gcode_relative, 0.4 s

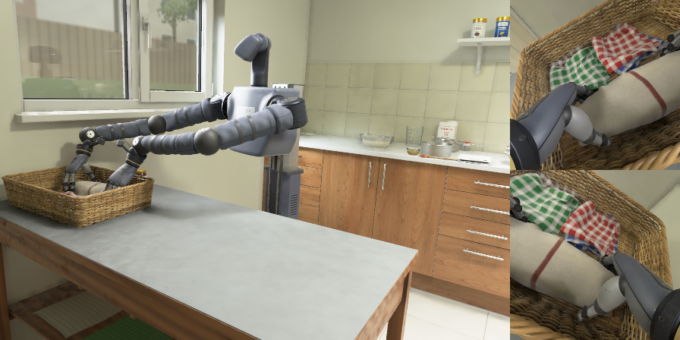R 648 -382 35, -22 10 -97, 92 35 -17, 96, tips 16 -10 123, 21 105 125, 4 105 125, -12 105 122, -28 103 103. L 575 -188 35, -7 -30 -95, -92 -34 18, 88, tips 15 5 124, 21 -98 125, 4 -99 125, -13 -99 121, -28 -99 105. Base. Camera 1057 1263 463, -61 -77 -21, -79 62 4

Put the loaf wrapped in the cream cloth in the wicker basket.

T1 G91 G1 X0.1 Y-0.7 Z3.2
T1 M100 (index) -0.1 -0.9 -0.1
T1 M100 (middle) -0.2 -1.0 1.2
T2 G91 G1 X0.1 Y0.6 Z3.0 A0.0 B0.0 C0.0 S88.6
T2 M100 (ring) 0.0 0.0 1.0
